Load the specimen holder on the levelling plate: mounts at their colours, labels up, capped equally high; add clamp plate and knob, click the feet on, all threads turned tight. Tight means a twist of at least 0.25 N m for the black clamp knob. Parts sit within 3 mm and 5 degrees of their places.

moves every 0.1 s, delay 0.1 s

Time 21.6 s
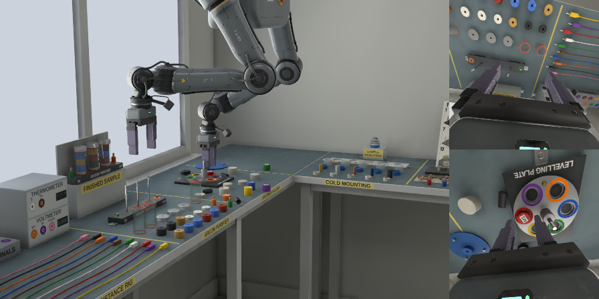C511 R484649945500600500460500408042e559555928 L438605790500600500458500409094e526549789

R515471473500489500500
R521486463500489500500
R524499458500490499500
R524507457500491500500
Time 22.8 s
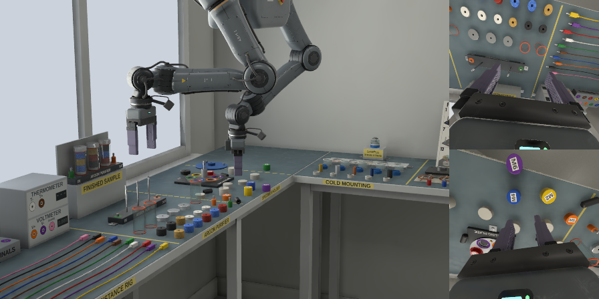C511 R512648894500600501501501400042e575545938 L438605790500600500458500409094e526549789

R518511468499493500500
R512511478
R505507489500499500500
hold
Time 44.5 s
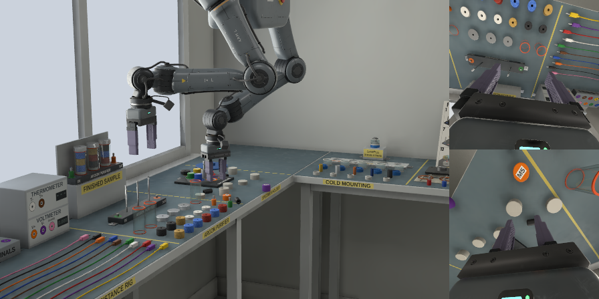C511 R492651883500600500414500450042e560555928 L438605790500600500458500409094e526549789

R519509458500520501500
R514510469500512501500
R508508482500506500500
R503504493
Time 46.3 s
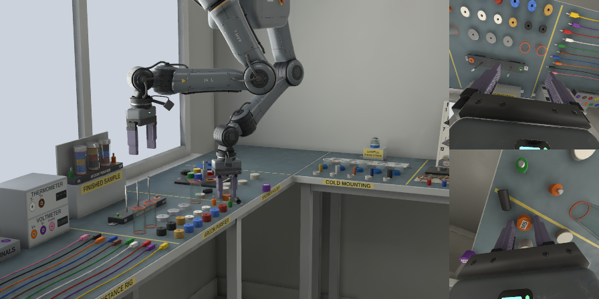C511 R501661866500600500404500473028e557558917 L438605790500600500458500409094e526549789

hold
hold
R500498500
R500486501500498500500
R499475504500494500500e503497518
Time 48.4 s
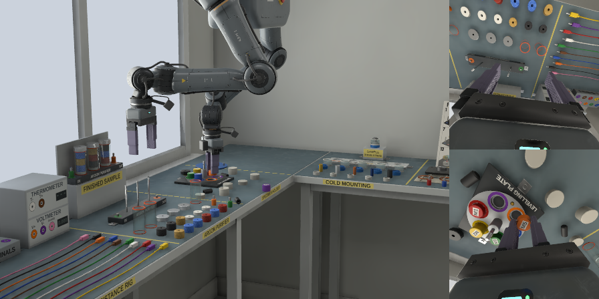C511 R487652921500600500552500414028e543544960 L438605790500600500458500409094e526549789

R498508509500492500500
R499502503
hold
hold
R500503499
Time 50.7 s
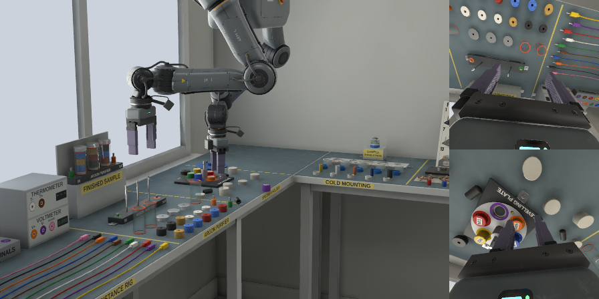C511 R495650918500600500537500407042e548542961 L438605790500600500458500409094e526549789

R541503477500523500500
R542504477500522500500
R542504477500522500500e524495495
R542504477500522500500e521495495
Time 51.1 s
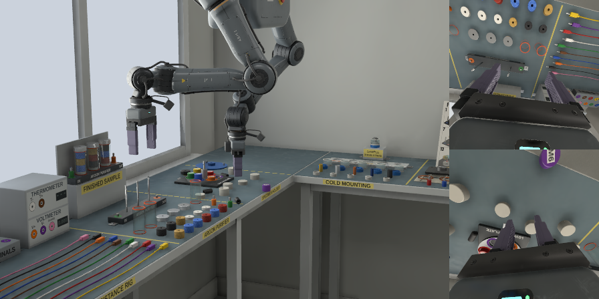C511 R513651908500600500502500400042e562541958 L438605790500600500458500409094e526549789

R541504478500524500500
R541505478500526500500
R534506481500521501500
R524508487500512501500
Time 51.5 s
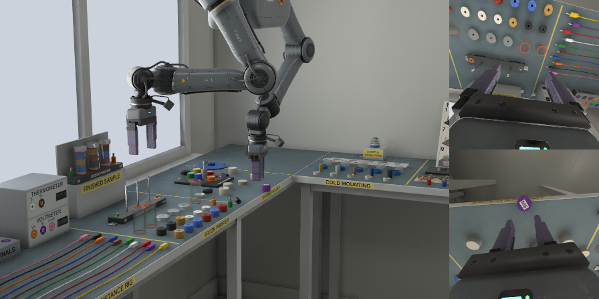C511 R531653898501600500465500406042e571539954 L438605790500600500458500409094e526549789

R514507493
R505503497500501500500
hold
R500500500
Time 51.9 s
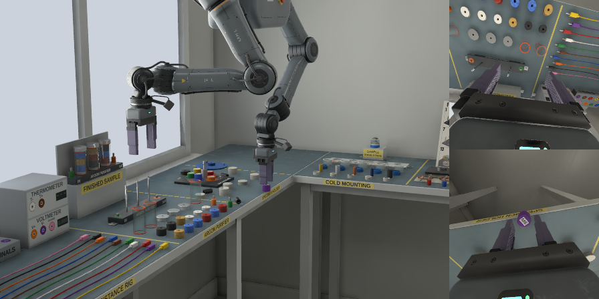C511 R536655896500600500458500409042e574539950 L438605790500600500458500409094e526549789

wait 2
R500506500
R500511500
R500511500
R500509499
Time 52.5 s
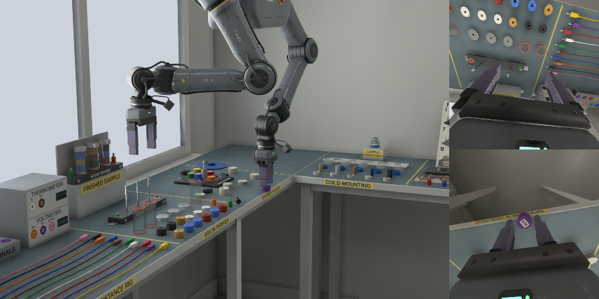C511 R537658896500600500458500409042e574540949 L438605790500600500458500409094e526549789

R500505500
hold
hold
hold
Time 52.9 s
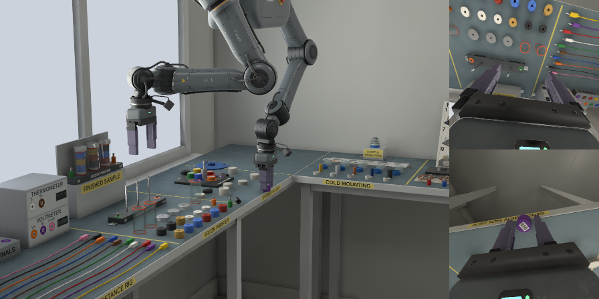C511 R537660895500600500458500409042e573541948 L438605790500600500458500409094e526549789

R500500500500500500460
R500500500500500500460
R500500500500500500460
hold
R500500500500500500465
hold
R499499501
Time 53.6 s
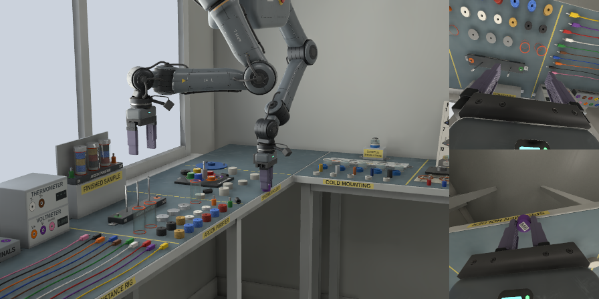C511 R537660896500600500458500409028e573541948 L438605790500600500458500409094e526549789

R493492506500503500500
R486486512500507500500
R477487520500516500500e502494508
R469490526500524500500
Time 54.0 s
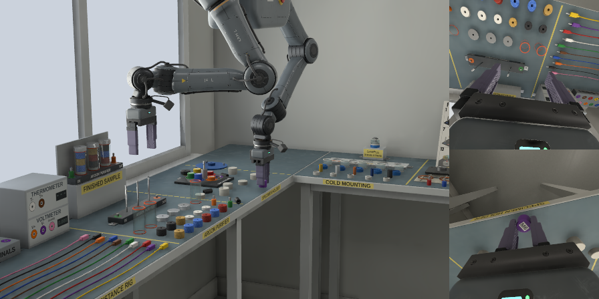C511 R532656899500600500451500413028e574540950 L438605790500600500458500409094e526549789

R464493530500525500500
R464494531500523500500
R465494531500522500500
R464494531500522500500
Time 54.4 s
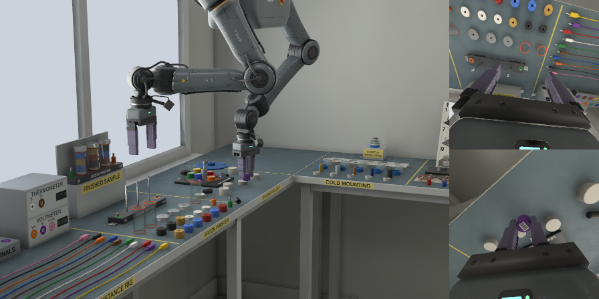C511 R517653912500600500423500437028e575540950 L438605790500600500458500409094e526549789

R464495531500522500500e491511489
R464495530500523500500e487513488
R465496530501525500500
R467499528501525500500
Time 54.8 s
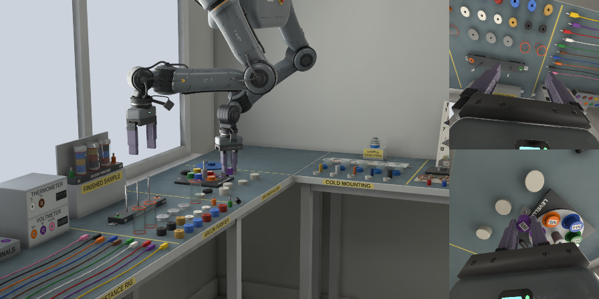C511 R501651926500600500405500467028e572544944 L438605790500600500458500409094e526549789

R476506520500518500500
R484510513500510500500
R493507507500504500500
hold
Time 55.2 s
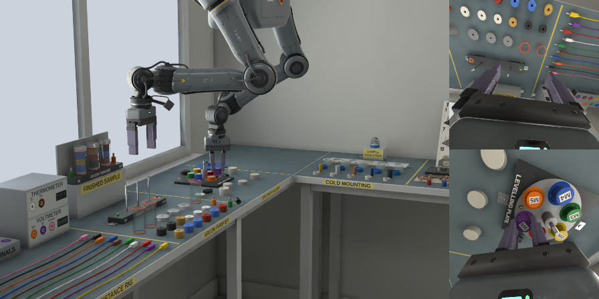C511 R491654934500600500400500491028e564550938 L437605790500600500458500409094e526549789

hold
hold
hold
hold
R500502500
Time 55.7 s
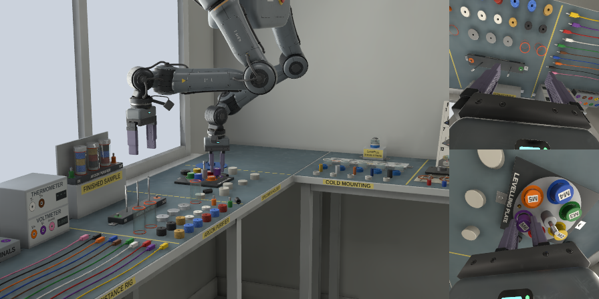C511 R491654934500600500400500491028e564550938 L438605790500600500458500409094e526549789

R500505500
R500508500
R500510501
R500507501
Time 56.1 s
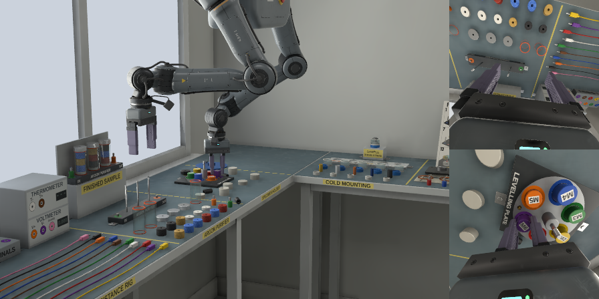C511 R491657935500600500400500491028e563551938 L438605790500600500458500409094e526549789

hold
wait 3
R500500499
hold
R500501499
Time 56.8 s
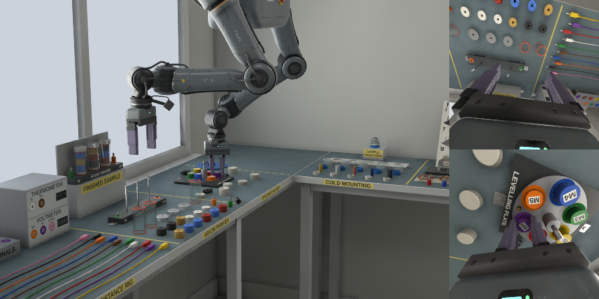C511 R491657934500600500400500491028e563551938 L438605790500600500458500409094e526549789

hold
hold
R501501499500500500514
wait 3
R499500500
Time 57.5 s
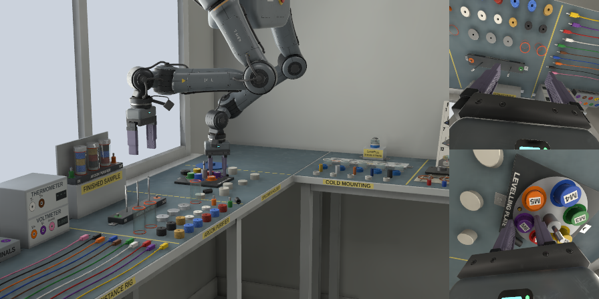C511 R492658934500600500400500491042e563551938 L438605790500600500458500409094e526549789

hold
R500493502500499500500
R502483504500497500500
R507479514500491500500e510491513
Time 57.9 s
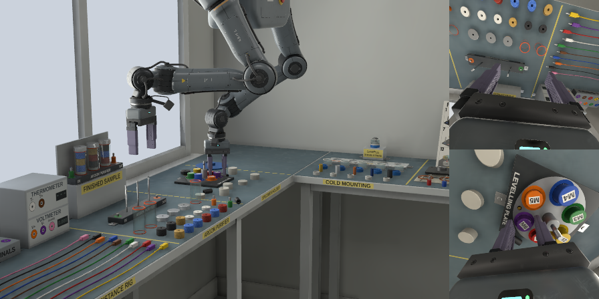C511 R492655935500600500401500489042e563551938 L438605790500600500458500409094e526549789

R513484528500484500500e509486524
R518492538500481500500e507483529
R520499541500481500500
R519503540500481500500
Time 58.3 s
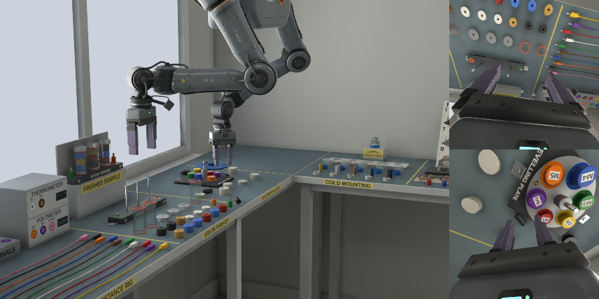C511 R498650947500600500406500466042e567545947 L438605790500600500458500409094e526549789

R519505540500480500500
R516506535500484500500
R512508525500491499500
R507507513
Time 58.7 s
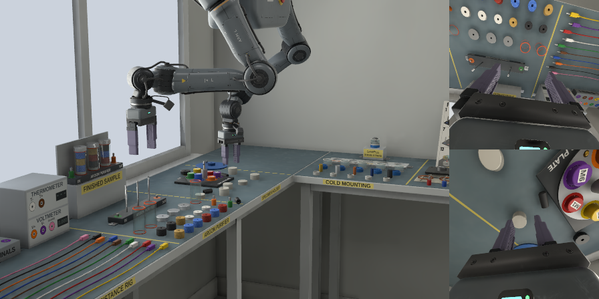C511 R505652964500600500418500443042e568538957 L438605790500600500458500409094e526549789

R502503505
R501501501500500500500
hold
hold
R500507499500500500505
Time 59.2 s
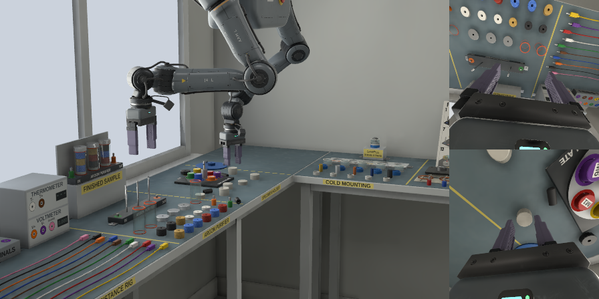C511 R507654966500600500419500442042e567538958 L438605790500600500458500409094e526549789

R499513499
R499513499
R500510501
R501506500
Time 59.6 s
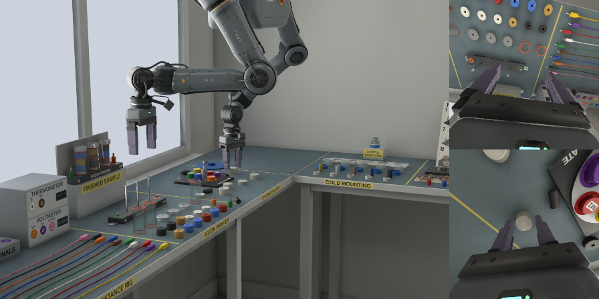C511 R506658966500600500419500442047e565540956 L438605790500600500458500409094e526549789

hold
hold
R500499501
hold
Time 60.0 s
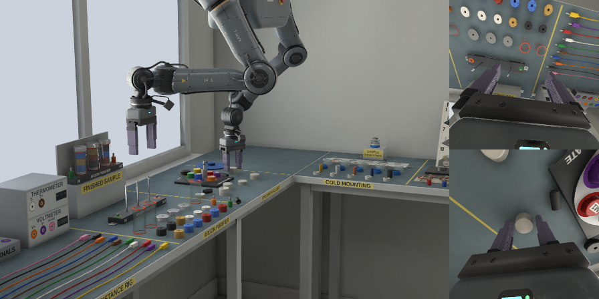C511 R506659966500600500419500442047e565540956 L438605790500600500458500409094e526549789

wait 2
R500500500500500500460
R500500500500500500460
R500500500500500500460
hold
R500500500500500500460
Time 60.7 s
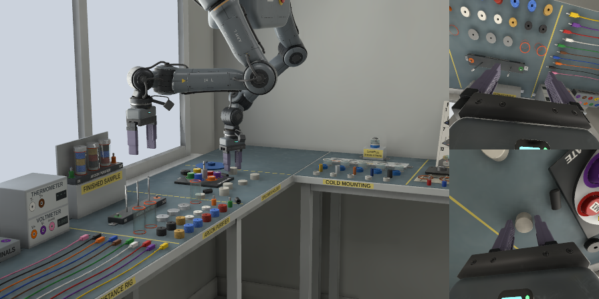C511 R506659966500600500419500442036e565540956 L438605790500600500458500409094e526549789

R500500500500500500490
R496495497500498500490
R490486491500495500490
R481480482500489500500
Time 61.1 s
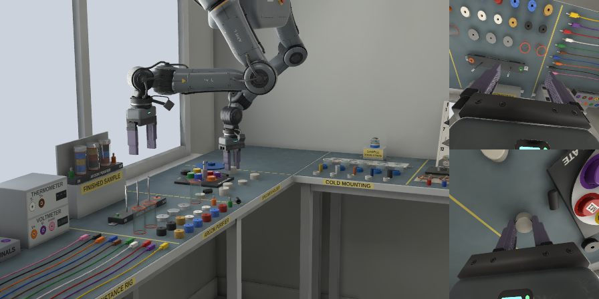C511 R505657965500600500420500440034e565540957 L438605790500600500458500409094e526549789

R472480473500482500500
R466483467500476500500
R464486466500474500500
R469493471499478500500e475509499
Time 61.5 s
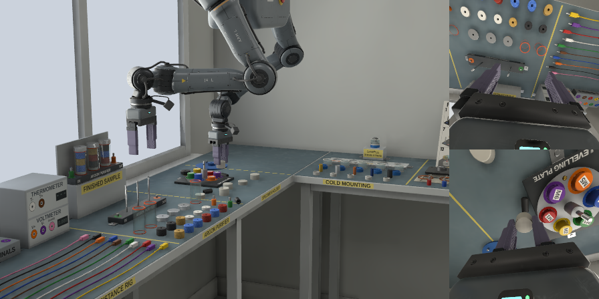C511 R493649952500600501441500419034e561541957 L438605790500600500458500409094e526549789

R477503480499486500500e479508498
R487506489500493500500
R496503495500497500500
hold
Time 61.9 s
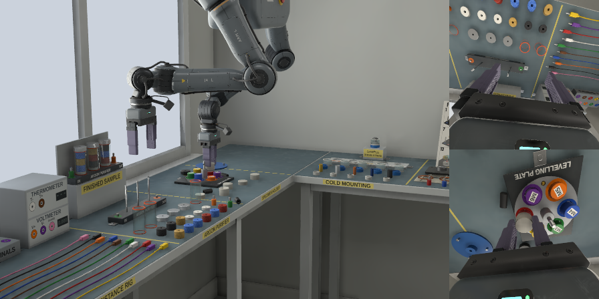C511 R484650944500600500458500409034e552545956 L438605790500600500458500409094e526550788

hold
hold
R500503500
R500506501
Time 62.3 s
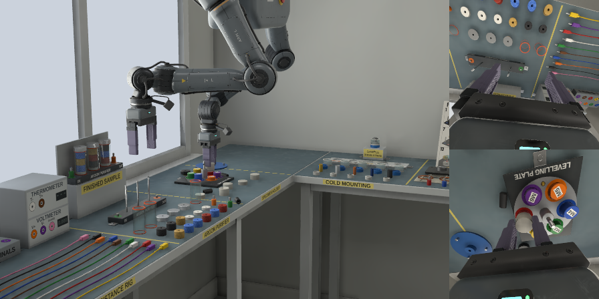C511 R484650945500600500458500409034e552545956 L438605790500600500458500409094e526550789

R500508500
R500507500
R500504500
hold
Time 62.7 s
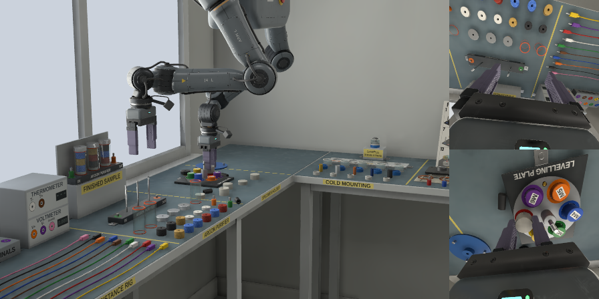C511 R484653945500600500458500409034e551545956 L438605790500600500458500409094e526550789

hold
R500502501500500500513
hold
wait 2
R499499499
